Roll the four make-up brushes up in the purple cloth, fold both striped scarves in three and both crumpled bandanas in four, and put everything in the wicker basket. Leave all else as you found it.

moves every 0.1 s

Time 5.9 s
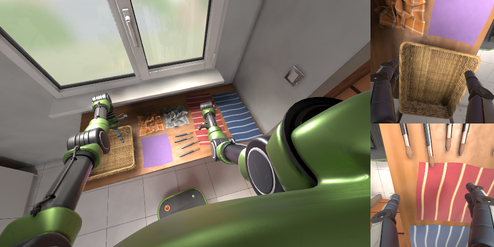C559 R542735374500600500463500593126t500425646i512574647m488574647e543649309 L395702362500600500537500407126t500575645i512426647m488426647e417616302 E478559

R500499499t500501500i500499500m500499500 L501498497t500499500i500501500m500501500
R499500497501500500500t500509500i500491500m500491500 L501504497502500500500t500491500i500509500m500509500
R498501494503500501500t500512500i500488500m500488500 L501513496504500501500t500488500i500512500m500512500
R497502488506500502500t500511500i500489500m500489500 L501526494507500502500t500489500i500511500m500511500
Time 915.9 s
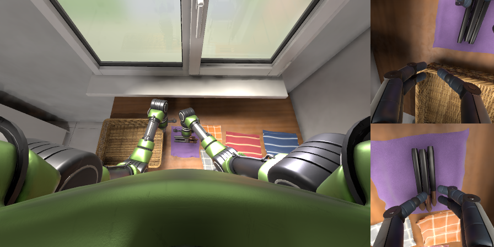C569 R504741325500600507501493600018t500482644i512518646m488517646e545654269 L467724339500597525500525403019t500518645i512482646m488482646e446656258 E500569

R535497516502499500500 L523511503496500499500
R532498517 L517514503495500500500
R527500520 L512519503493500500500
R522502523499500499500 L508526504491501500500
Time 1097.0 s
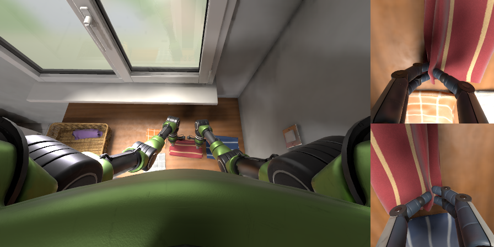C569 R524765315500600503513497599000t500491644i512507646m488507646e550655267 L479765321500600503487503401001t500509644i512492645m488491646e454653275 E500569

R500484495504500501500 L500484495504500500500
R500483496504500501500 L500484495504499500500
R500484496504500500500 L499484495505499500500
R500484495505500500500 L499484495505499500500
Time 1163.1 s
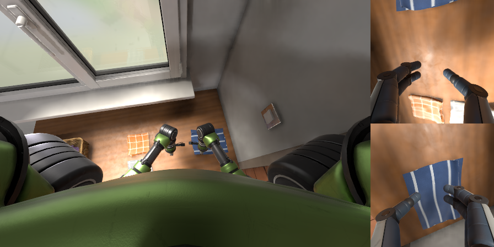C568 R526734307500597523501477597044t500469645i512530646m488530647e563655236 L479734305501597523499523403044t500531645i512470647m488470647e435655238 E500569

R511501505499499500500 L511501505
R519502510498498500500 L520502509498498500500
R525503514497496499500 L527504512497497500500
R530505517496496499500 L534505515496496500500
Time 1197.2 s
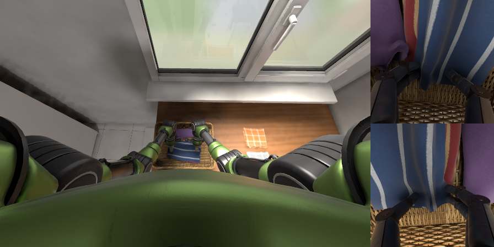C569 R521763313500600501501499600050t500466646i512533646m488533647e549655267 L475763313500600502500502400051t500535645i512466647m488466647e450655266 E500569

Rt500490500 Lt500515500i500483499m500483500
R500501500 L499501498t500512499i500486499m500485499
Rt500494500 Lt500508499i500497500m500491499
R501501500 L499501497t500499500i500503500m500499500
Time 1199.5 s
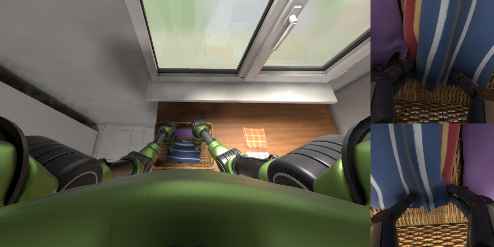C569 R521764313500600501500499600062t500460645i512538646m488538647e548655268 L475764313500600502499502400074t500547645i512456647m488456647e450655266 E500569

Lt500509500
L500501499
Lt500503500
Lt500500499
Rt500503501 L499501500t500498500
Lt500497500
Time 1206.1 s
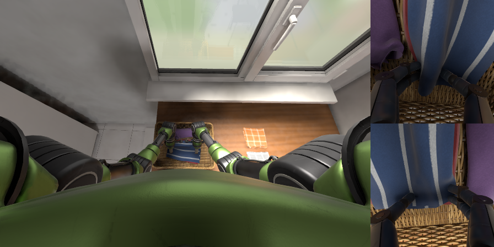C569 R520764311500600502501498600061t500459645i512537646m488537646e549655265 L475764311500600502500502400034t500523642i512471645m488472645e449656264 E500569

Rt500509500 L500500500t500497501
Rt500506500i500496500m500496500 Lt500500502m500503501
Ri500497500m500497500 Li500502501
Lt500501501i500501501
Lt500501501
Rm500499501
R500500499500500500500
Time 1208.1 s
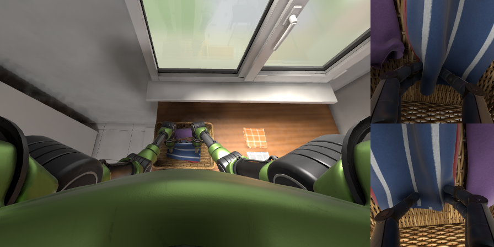C569 R520764311500600502501498600047t500466646i512530647m488530647e549655265 L475764311500600502500502400030t500523644i512475646m488476646e449656264 E500569

R500502500501500500500t500490500i500512500m500511500 Lt500519502i500484501m500483502
R500502501t500485500i500517500m500517500 L500501498t500528501i500476500m500475501
Rt500485500i500515500m500516500 L500501498501500500500t500527500i500479499m500476499
R501502499501500500500t500486500 L499502497t500522499m500483499
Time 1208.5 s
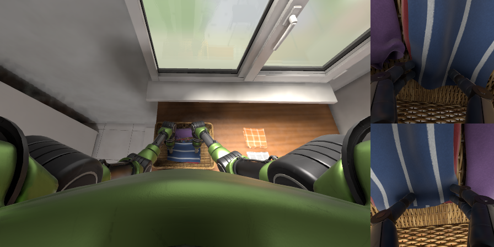C569 R520764312500600503501497600067t500458645i512543647m488542647e549655266 L475764311500600502500502400065t500540646i512458647m488458648e449656264 E500569

R501501498t500489500 L500502497t500516498m500493499
R501499498t500492500 Lt500511499i500498500m500499500
R500495498500500500500 L500501497
R500492499499500500500i500501500 Lt500502500
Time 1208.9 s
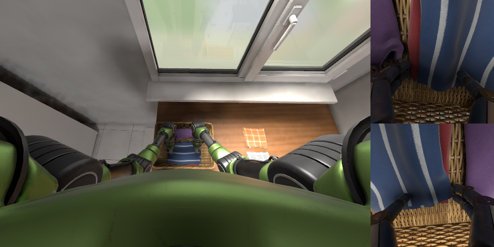C569 R520763312500600503501497600086t500446645i512548647m488549647e549655265 L475764311500600503500503400093t500559644i512449646m488448647e449656263 E500569

R500489499498500500500t500501500 Lt500499500
R500490499t500504500 L500501498t500498500
R500492498t500505500 Lt500497501
R500495498 L500501498t500496501
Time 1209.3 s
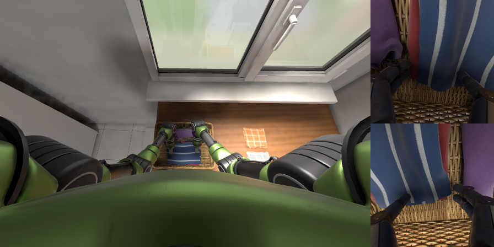C569 R520760311500600501501499600085t500447645i512549647m488549647e550656264 L475764311500600503500503400092t500558644i512449646m488448647e449656263 E500569

R500496498499500500500 L500500498t500495501
R500496499 L500497498t500495501
R500496499 L500494499500500500500t500495501
R500496499 L499489499499500500500t500495501
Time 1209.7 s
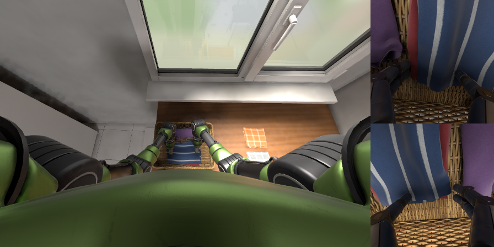C569 R520759311500600500501500600082t500450645i512549647m488549647e550656263 L475763310500600503500503400088t500553645i512449646m488448647e448656262 E500569

R500496498 L499485499498500500500t500498500
R500495499499500500500 L500484499497500500500
R500496499 L500486500497500500500t500501500
R500497499 L500490500t500501500
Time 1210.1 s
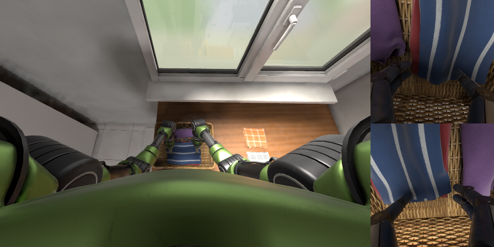C569 R520757311500600499501501600082t500450645i512549647m488549647e551656263 L475758310500600500499500400086t500551646i512449646m488448647e448656261 E500569

hold
R500499499
hold
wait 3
L501499499
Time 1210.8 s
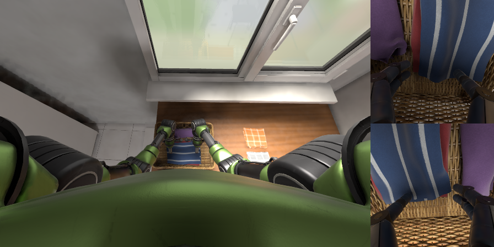C569 R520757311500600499501501600082t500450645i512549647m488549647e551656262 L475757310500600499500499400086t500552646i512449646m488448647e448656260 E500569

hold
hold
hold
R502495499502497500500t500508500i500493500m500493500 L499495499502502500500t500493500i500508500m500507500
R504488498504495500500t500512500i500488500m500488500 L498489498504505500500t500488500i500513500m500512500
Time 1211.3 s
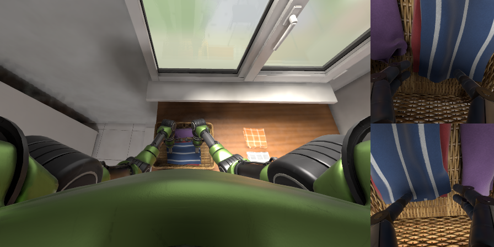C569 R520757311500600499501501600082t500450645i512549647m488549647e551656262 L475757310500600499499499400086t500552646i512449646m488449647e447656260 E500569

R507480497507491499500t500512500m500488500 L497480498507509500500t500489500i500513500m500512500
R510474496510488499500t500512500i500488500m500488500 L495474497510512501500t500488500i500512500m500512500
R511472496512485499500t500502500i500498500m500498500 L494472497511514501500t500489500i500510500m500512500
R513473496512484498500t500509499i500492499m500493499 L493474497511516502500t500495499i500504500m500504500
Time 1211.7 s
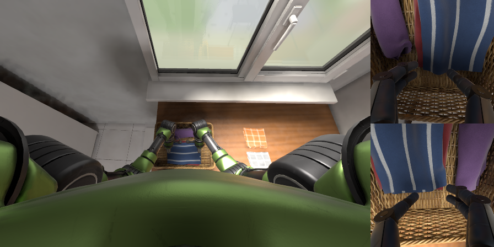C569 R523749310500600510487490599053t500465646i512535647m488535647e556656252 L473749310500600509486509401053t500536646i512466646m488465647e443656250 E500569

R513477497509482497500t500501500i500499500m500499500 L492477498508518502500t500497500i500502500m500502500
R513481498505480496500t500509498i500493499m500493499 L492481499505520503500t500496499i500503499m500503499
R512484499502479496500t500501500i500498500m500497500 L492484500503521504500t500487497i500509498m500510498
R512486499502479496500t500507499i500494499m500495499 L491486500502522505500t500497500i500502500m500503500
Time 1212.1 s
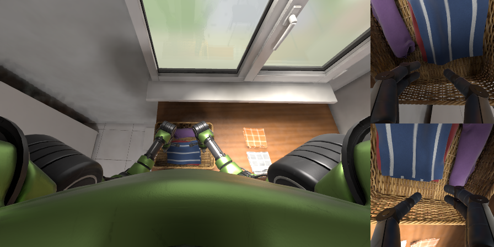C568 R527743310500598518468483593044t500470645i512531646m488531646e559656245 L471743310500599516467516407046t500531645i512469646m488468646e440656245 E500569

R512488498502479496500t500498501i500500501m500500501 L491487500502522504500t500491498i500507499m500508499
R512489498502479495500 L491488498502521504500t500506502i500497501m500498501
R512490497502478495500 L491490498502521504500
R511490498502478495500 L492491499502521505500m500496501
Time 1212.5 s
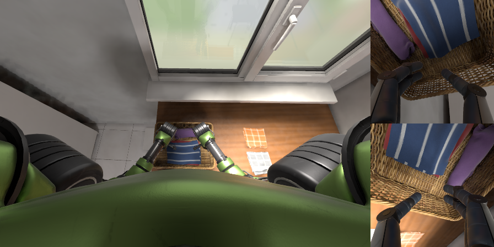C569 R532738310500598520442484580044t500469645i512530647m488530647e562655241 L467738310500598519441515420039t500529645i512472646m488472646e438655241 E500569

R510491498502479495500 L492492499502522505500
R509492499501479496500 L493492499502521504500
R509493499501479496500 L494493499501521504500
R508494499500479495500 L494493499500521504500
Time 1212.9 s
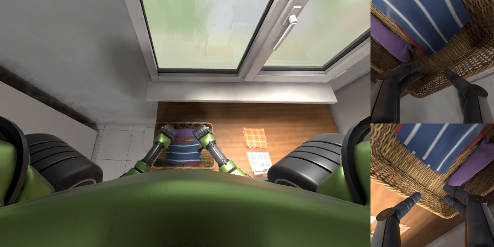C569 R535735310500598521423486563044t500469645i512530647m488530647e564655238 L465735310501598521423513438044t500531646i512470646m488471647e436655238 E500569

R508494498500479495500i500500499 L495494499499522505500
R507494499499479495500 L495494499499522504500
R507495498499478495500 L495495499499521504500
R506495498499478496500 L495495498500521504500
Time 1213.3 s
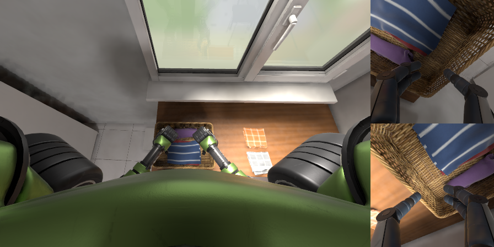C568 R538733309500598520409491541044t500469645i512530646m488530647e566654236 L463733310501598519409509460044t500531646i512470646m488470647e434654236 E500569

R506495498499479496500 L496496499500521505500
R505496499499479496500 L496496499500521505500
R505497499499480495500 L497497499499520504500
R504498499500481496500 L497497498499519504500
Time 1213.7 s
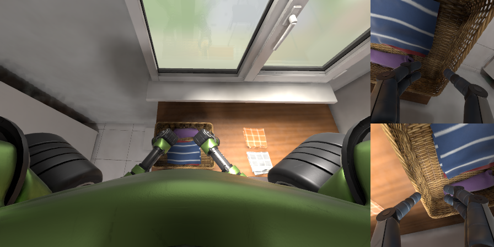C568 R539732309500598519402496520044t500469645i512530646m488530647e569653233 L462732310500598519402504481044t500531646i512470646m488470647e431654234 E500569

R503498499500484497500 L498498498499516503500
R502499499500488498500 L499499499500512502500
R501499499500493498500 L499499499500507501500
hold
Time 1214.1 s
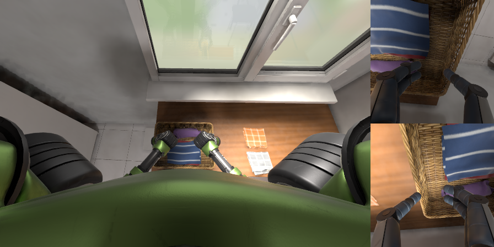C568 R540732309500598518400500502044t500469645i512530646m488530647e570653232 L461732310501598517400501500044t500531646i512470646m488470647e430653233 E500569

hold
hold
hold
B500496500
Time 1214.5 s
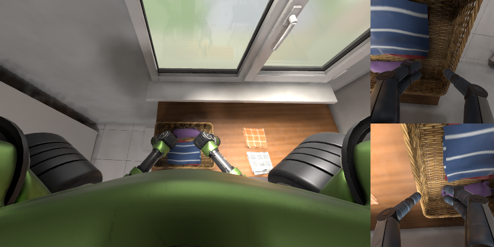C568 R540732309500598518400500501044t500469645i512530646m488530647e570653232 L461732309501598517400500500044t500531646i512470646m488470647e430653233 E500569

B500490500
B500483500
B500476500
B500469500
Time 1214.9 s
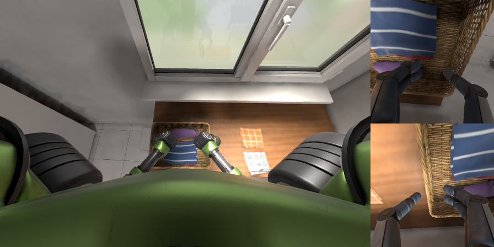C568 R541731309501598518400501501044t500469645i512530646m488530647e570653232 L462732309501598517400501500044t500531646i512470646m488470647e429653233 E500569

B499463500
B499457500
L501500499 B500452500
B500447500
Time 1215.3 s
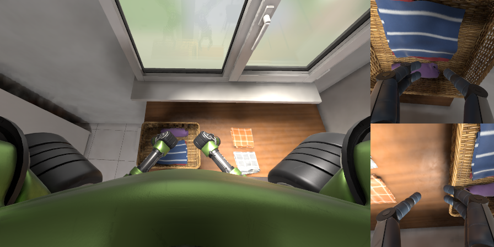C568 R541731309501598518400500501044t500469645i512530646m488530647e568653232 L462732310501598517400501500044t500531646i512470646m488470647e427653233 E500569

B499443499
B499440499
B500437500
R501500499 B500434500
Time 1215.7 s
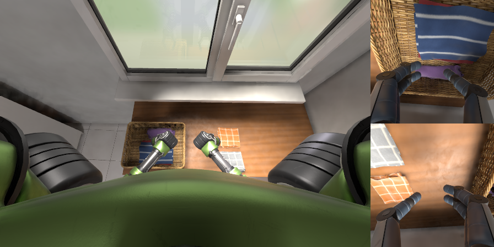C568 R540731309500598518400500501044t500469645i512530646m488530647e567653232 L461732309501598517400501500044t500531646i512470646m488470647e426653233 E500569

B499433500
B499433500
B500434500
B500434499
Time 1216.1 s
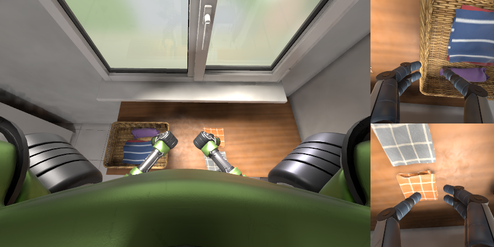C568 R540732309500598518400500501044t500469645i512530646m488530647e566653232 L461732310500598517400500500044t500531646i512470646m488470647e426653233 E500569

B499436499
B499439500
B500442500
B500445500
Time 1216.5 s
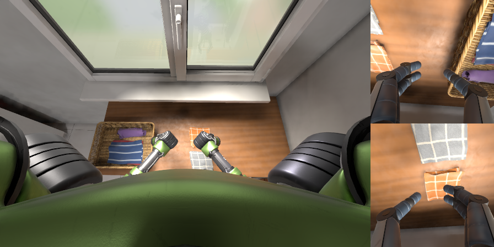C568 R540732309500598518400500501044t500469645i512530646m488530647e567653232 L461732310500598517400500500044t500531646i512470646m488470647e426653233 E500569

B499450500
B499456500
B500461500
B500467500
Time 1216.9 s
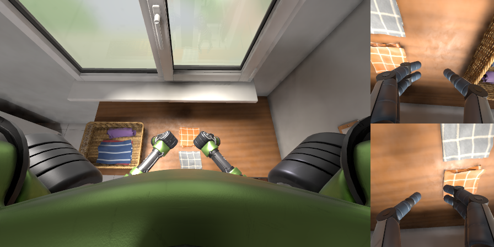C568 R540732309500598518400500501044t500469645i512530646m488530647e568653232 L461732310500598517400500500044t500531646i512470646m488470647e427653233 E500569

B500473500
B500480500
B500487500
hold
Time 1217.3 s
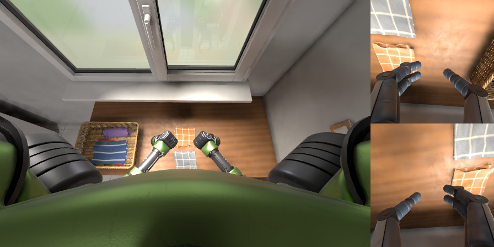C568 R539732309500598518400500501044t500469645i512530646m488530647e569653232 L460732309500598517400500500044t500531646i512470646m488470647e428653233 E500569

hold
hold
hold
hold
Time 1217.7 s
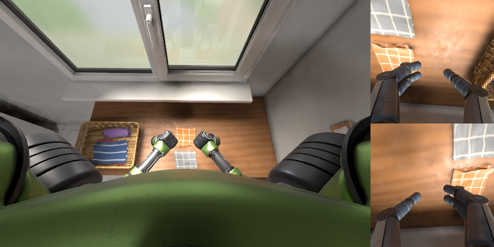C568 R541732309501598518400500501044t500469645i512530646m488530647e571653232 L462732309501598517400501500044t500531646i512470646m488470647e430653233 E500569

hold
R501500499500497500500 L502500499500503500500
R499501498499494500500 L501500498499506501500
R497502497499489499500 L501502497499511501500
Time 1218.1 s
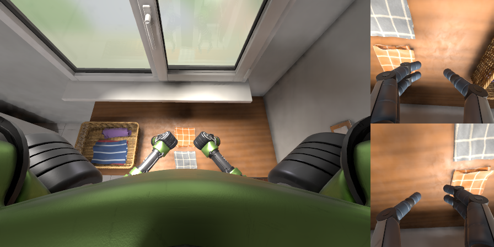C568 R540732309500598518400500496044t500469645i512530646m488530647e570653231 L461732309501599517400500505044t500531646i512470646m488470647e429653233 E500569

R496502497498485498500 L502502497499515501500
R496503496498481498500 L504504495498519501500
R495504496498479498500 L505504495498521502500
R494505494498478499500 L506505494498521502500
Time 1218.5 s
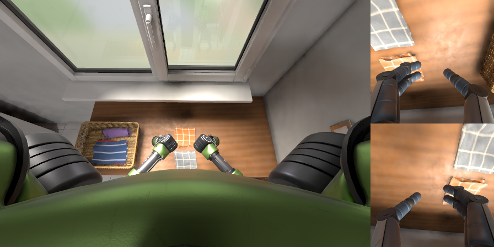C568 R538733308498599515403502475044t500469645i512530646m488530647e573652231 L463733308502599514404498526044t500531646i512470646m488470647e427652232 E500569

R494506494498478499500 L507505494498521502500
R493506494498479499500 L507506494498521502500
R492506494498479498500 L507506494498522502500
R492507493497479498500 L508506493498522502500
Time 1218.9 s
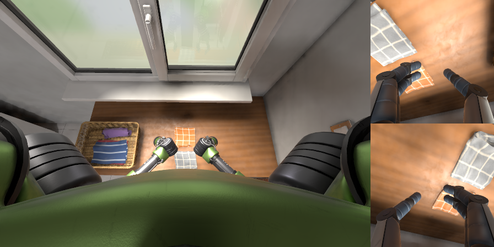C568 R536735306497599511413503451044t500469645i512530646m488530647e575651230 L465735306503599511413497550044t500531646i512470646m488470647e424652231 E500569

R492507493497478498500 L508507493498522501500
R491508493498478499500 L509507493498521501500
R490508493499478499500 L509508493499521501500
R489508492499478499500 L511508492499522501500
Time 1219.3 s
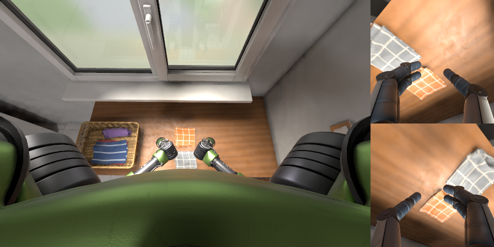C568 R533738303496600508426503432044t500469645i512530646m488530647e578651230 L468737304503600508427497568044t500531646i512470646m488470647e422651231 E500569

R488508492499479499500 L512509491499522501500
R487509491499479500500 L513509491499522500500
R486510491499478500500 L514509491499522500500
R486511490499478500500 L514510491499522500500
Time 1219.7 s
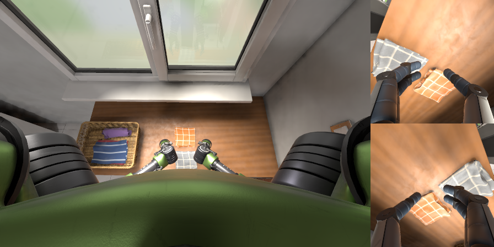C568 R528741300496600506449503414044t500469645i512530646m488530647e581650231 L473741300504600506450497586044t500531646i512470646m488470647e419650232 E500569

R485512490499478499500 L515512490499521501500
R485513489499478499500 L515513489498521501500
R483514489499478500500 L517514489498522500500
R483516489498479500500 L517517489498522500500
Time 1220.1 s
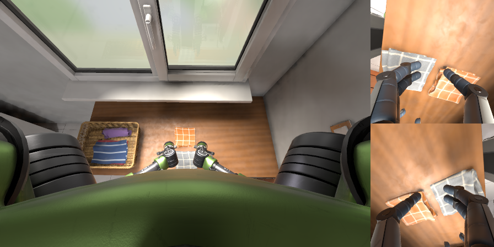C568 R524745297496600504470502405044t500469645i512530646m488530647e582650233 L478745297504600503470498595044t500531646i512470646m488470647e418651235 E500569

R483519488498479500500 L517519489499522500500
R483522488499479500500 L517523488499521500500
R483525488499480500500 L516525487499519500500
R486523489499484500500 L513523489499515500500
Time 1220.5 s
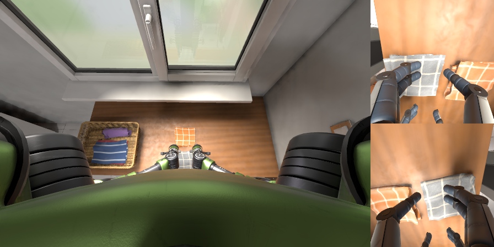C568 R518753293496600501494501400044t500469645i512530646m488530647e581651237 L483753293504600501495499600044t500531646i512470646m488470647e419652239 E500569

R490518491500488500500 L510518492500512499500
R494511495 L506511495500507499500
R497505497
hold
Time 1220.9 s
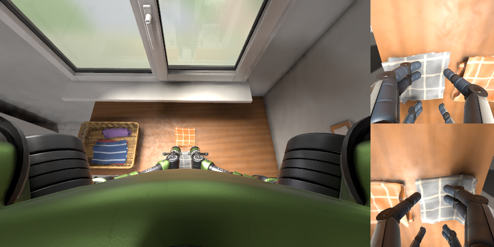C568 R515758291496600500505501400044t500469645i512530646m488530647e580652240 L486757291504600500505500600044t500531646i512470646m488470647e420652241 E500569

hold
hold
R500503499 L501503499
R500507499 L501507498
R500512498500501501500 L502512496
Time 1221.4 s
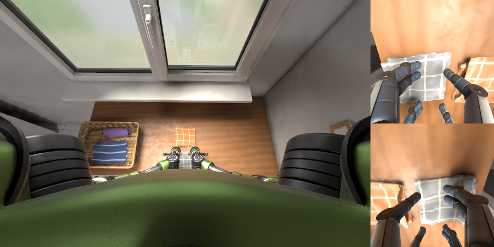C568 R515759291496600500505501400044t500469645i512530646m488530647e579652240 L486759291504600500505500600044t500531646i512470646m488470647e421652241 E500569

R499515497 L503515495500499499500
R499515496499501501500 L503515495
R499512497 L502512496
R500507498 L501507498
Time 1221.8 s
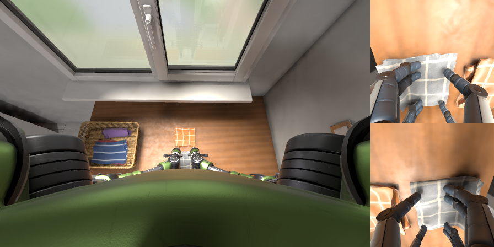C568 R515764290495600500504500400044t500469645i512530646m488530647e577653242 L487764289505600500505500600044t500531646i512470646m488470647e423653243 E500569

hold
L500501499500499500500
R500500499
hold
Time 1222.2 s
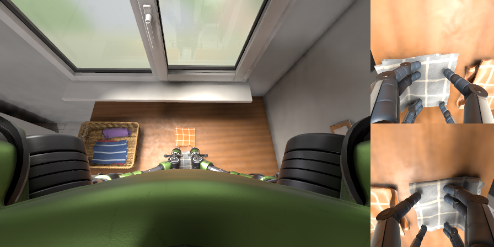C568 R514764290495600500504500400044t500469645i512530646m488530647e577653242 L487764289505600500504500600044t500531646i512470646m488470647e424653244 E500569

hold
R500501500 L500500500
R500502500 L500501500
R500502500 L500503500
R500503500 L500503500
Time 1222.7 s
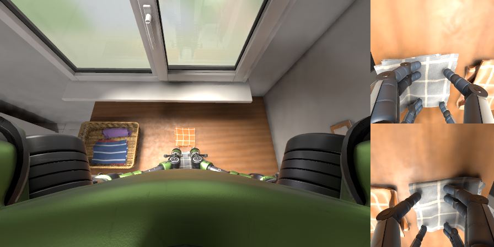C568 R514765290495600500504500400044t500469645i512530646m488530647e576653242 L487765289505600500504500600044t500531646i512470646m488470647e424654244 E500569

R500503499 L500503500
R500503499 L500503500
R500503499 L500503499
R500503500 L500503499
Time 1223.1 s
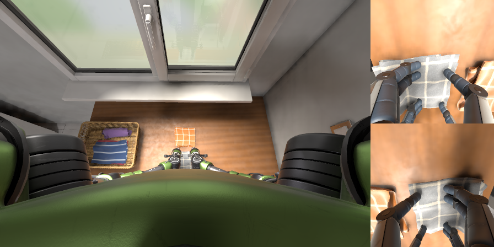C568 R514766290495600500503500400044t500469645i512530646m488530647e576653243 L487766289505600500504500600044t500531646i512470646m488470647e425654244 E500569

R500503500 L500503499
hold
Ri500500501 Li500499501m500499500
hold
Rm500500499
Rt500499501 Li500499502
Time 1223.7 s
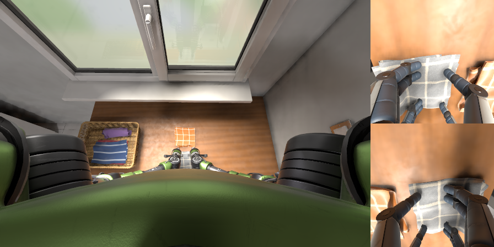C568 R514766290495600500504500400044t500469645i512530647m488530647e575654243 L487766289505600500504500600044t500532646i512471646m488471646e425654244 E500569

Rt500503500i500496500m500495499 Lt500495499i500502501m500503500
R500502499t500504500i500495500m500495500 Lt500494500i500504501m500504501
Rt500505500i500495500
Ri500495500m500496500 Lt500495500i500504500m500505500
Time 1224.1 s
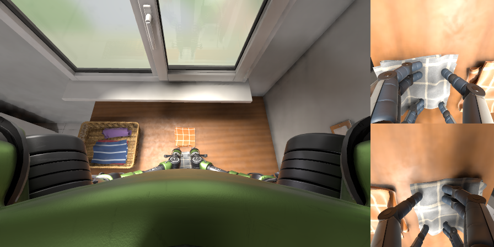C568 R514766290495600500503500400038t500472645i512527647m488526646e576654243 L487766289505600499504500600037t500527646i512473646m488473647e425654245 E500569

Rt500504500i500495500m500496500 L500502501t500495500i500504501m500506500
Rt500504500i500495500m500496500 Lt500495500i500504501m500506500
Rt500504500i500495500m500496500 Lt500495500i500504501m500506500
Rt500504500i500495500m500496500 Lt500495500i500505500m500506500
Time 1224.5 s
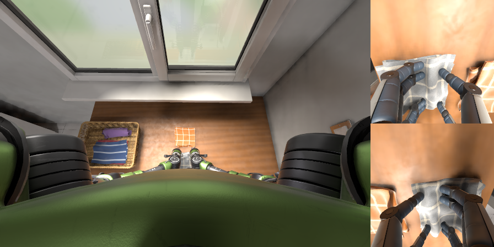C568 R514766290495600500504500400029t500476645i512522647m488521646e576654243 L487766289505600499504500600026t500521646i512476646m488479647e425654244 E500569

Rt500504500i500495500m500496500 L499501500t500495500i500505500m500506500
R501503499t500504500i500495500m500496500 L499502500t500495500i500505500m500506500
Rt500504500i500495500m500496500 Lt500494500m500506500
Rt500504500i500495500m500496500 Lt500494499i500504500m500506499
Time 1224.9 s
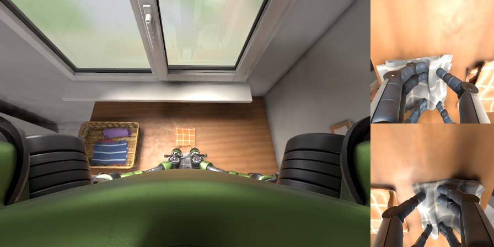C568 R514766290494600500504500400021t500479645i512518647m488516646e575654243 L487766289505600500504500600016t500516646i512481646m488485647e425654244 E500569

Rt500504500i500495500m500496500 Lt500494499i500504500m500507499
R501502499t500499500i500495500m500496500 Lt500494499i500504500m500506499
Rt500499500i500495500m500496500 Lt500495500i500504500m500505500
Ri500495500m500496500 Lt500496500i500504500m500505500
